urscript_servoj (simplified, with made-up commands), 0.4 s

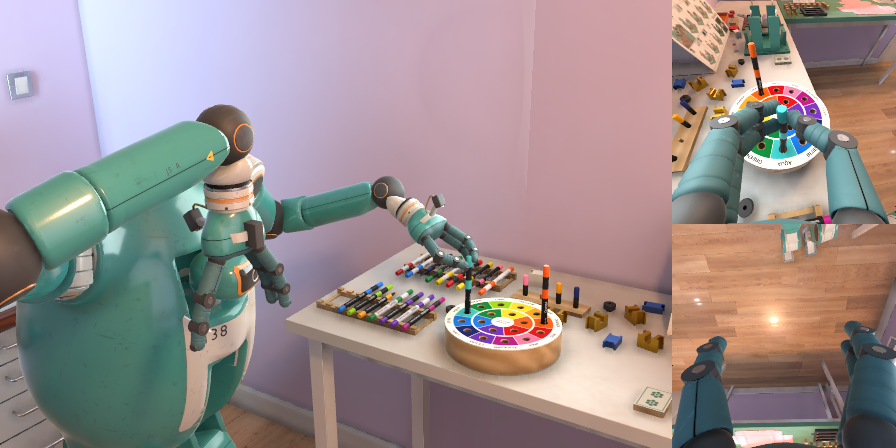R joints 107 77 -60 128 122 -99 0, 303 -189 334, 0 0 -100, 18 98 -1, 126, tips 0 -75 146, 12 74 147, -12 74 147. L joints -18 49 36 119 86 -50 60, 395 468 166, 84 -29 -46, -34 -94 -3, 4, tips 0 10 145, 12 -11 147, -12 -11 146. Torso joints 478. Base. Camera 829 -924 764, -44 84 -33, 89 45 -5
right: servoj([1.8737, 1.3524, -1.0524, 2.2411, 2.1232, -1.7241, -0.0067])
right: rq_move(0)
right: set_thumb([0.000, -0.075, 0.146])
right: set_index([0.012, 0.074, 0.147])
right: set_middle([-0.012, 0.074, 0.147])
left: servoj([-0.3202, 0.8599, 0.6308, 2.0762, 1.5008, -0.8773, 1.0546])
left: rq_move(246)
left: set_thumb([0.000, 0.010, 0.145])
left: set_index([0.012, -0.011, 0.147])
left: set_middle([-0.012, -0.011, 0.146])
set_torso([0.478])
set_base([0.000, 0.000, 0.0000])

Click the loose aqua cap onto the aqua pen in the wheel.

right: servoj([1.8750, 1.3480, -1.0536, 2.2371, 2.1219, -1.7255, -0.0062])
left: servoj([-0.3078, 0.8484, 0.6008, 2.0548, 1.4919, -0.8654, 1.0340])
left: rq_move(255)
left: set_thumb([0.000, -0.006, 0.137])
left: set_index([0.012, 0.001, 0.141])
left: set_middle([-0.012, 0.003, 0.140])
set_base([0.000, 0.000, -0.0001])
